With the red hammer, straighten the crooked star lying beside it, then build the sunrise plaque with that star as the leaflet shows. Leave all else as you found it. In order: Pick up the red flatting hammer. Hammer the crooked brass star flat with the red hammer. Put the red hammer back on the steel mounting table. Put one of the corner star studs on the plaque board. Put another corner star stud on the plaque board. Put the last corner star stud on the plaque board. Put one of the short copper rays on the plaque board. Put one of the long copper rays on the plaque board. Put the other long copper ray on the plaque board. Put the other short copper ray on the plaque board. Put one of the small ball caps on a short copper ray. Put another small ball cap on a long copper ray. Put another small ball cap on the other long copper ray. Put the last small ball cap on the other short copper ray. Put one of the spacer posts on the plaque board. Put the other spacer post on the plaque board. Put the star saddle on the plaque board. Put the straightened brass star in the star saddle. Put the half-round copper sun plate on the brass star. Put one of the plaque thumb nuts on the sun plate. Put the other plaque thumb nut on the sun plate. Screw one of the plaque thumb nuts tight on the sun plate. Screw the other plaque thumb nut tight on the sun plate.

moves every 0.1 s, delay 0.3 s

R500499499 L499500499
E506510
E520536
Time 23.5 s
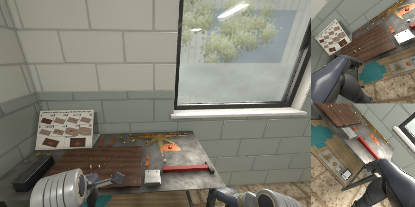C520 R554636323500600500468500595096t515488623i521606624m504606625r487607622l472604602e544647261 L445613318500600500531500405096t515512623i521394624m504394625r487393622l472396602e466629262 E482520

L500499498 E538568
E552595
E558604
E551593
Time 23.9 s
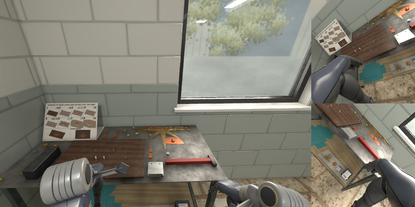C527 R561633318500600500475500597096t515488623i521606624m504606625r487607622l472604602e547643258 L452609322500600500525500403096t515512623i521394624m504394625r487393622l472396602e469626264 E486527

E535563
hold
hold
hold
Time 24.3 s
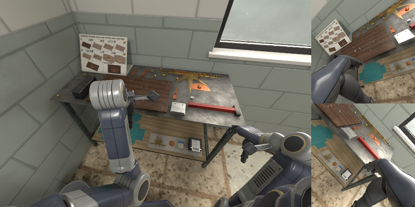C550 R580623305500600500497500600096t515488623i521606624m504606625r487607622l472604602e553634249 L474600332500600500503500400096t515512623i521394624m504394625r487393622l472396602e478616272 E499550

hold
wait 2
L499503501500506500500t500498501i500502501m500502500r500503500l500502501
L500508502500513500500t500490501i500510501m500511500r500511500l500508504
L500513503500521500500t500489501i500511501m500512500r500512500l500508504
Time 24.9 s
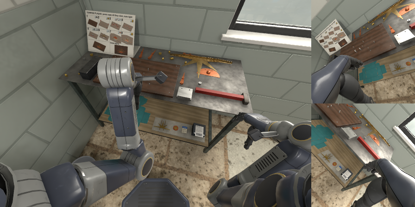C553 R582622304500600500500500600096t515488623i521606624m504606625r487607622l472604602e554633248 L477599333500600500500500400096t515512623i521394624m504394625r487393622l472396602e479615273 E500553

L501516505500527500500t500487500i500512500m500512500r500512500
L501518506500531499500t500488500i500511500m500512500r500512500l501506503
L501520506500532499500t500487500i500512500m500512500r500512500l501513503
L501519505501532499500t500488500i500512500m500512500r500512500
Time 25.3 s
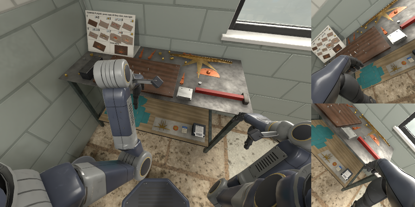C553 R582622304500600500500500600096t515488623i521606624m504606625r487607622l472604602e554633249 L478603335499600500476500403082t515502624i521405626m504405625r488404622l472403606e475618273 E500553

L501519505500532499500t500495500i500504500m500505500r500505500
L501519506500532500500t500497500i500504500m500505500r500504500l500504500
L502519506500532500500t500501500i500501500m500501500r500502500l500504500e494496511
R499500499 L502519506501532499500t500492499i500506499m500503499e487497512
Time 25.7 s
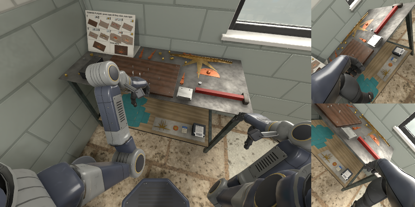C553 R582622303500600500500500600096t515488623i521606624m504606625r487607622l472604602e554633248 L479612338500600500433500425052t515487624i521420626m504419625r488419622l473416609e470619275 E500553

L502519506501533499500t500498500i500502500m500501500e472501515
L501519506500532500500t500491499i500505499m500503499e463501517
L500519505500532500500t500502500i500499500m500500501e465497517
L501519505500532500500e470493518
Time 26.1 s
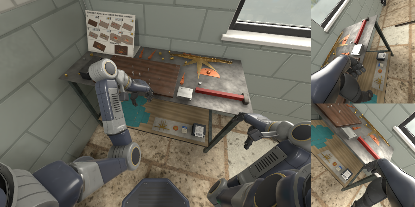C553 R582622303500600500500500600096t515488623i521606624m504606625r487607622l472604602e553633248 L480620341500600500406500466045t515483624i521424625m504422625r488422622l473420609e462619281 E500553

L502519506500532499500e474489519
L502519506500532499500e479486520
L501519506500531500500e484483520
L501518505500529500500e489482519
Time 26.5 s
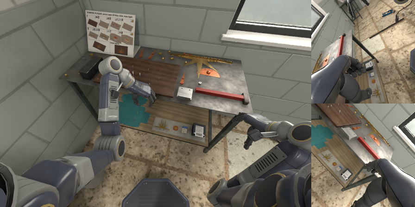C553 R582622303500600500500500600096t515488623i521606624m504606625r487607622l472604602e554633248 L481629344500600500401500515045t515483624i521424625m504422626r488422622l473420609e449616288 E500553

L501515504501525499500e495482517
L501511503501519499500e499485513
L501507502500513500500
L500503500500507500500
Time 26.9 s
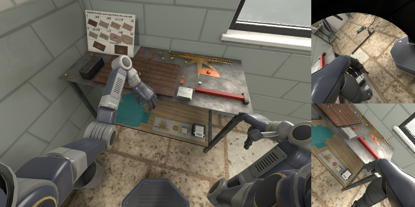C553 R582622303500600500500500600096t515488623i521606624m504606625r487607622l472604602e554633248 L481637346500600499418500557046t515484624i521423625m504422626r488422622l473420609e444608296 E500553

hold
hold
hold
hold
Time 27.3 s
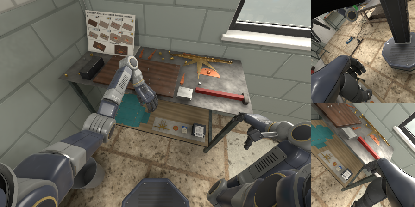C553 R582622303500600500500500600096t515488623i521606624m504606625r487607622l472604602e553633248 L482640347500600500429500570046t515484624i521423625m504422626r488422622l473420609e444606299 E500553

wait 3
B501500498
B505501492
B510503482
B515505473
B519506464
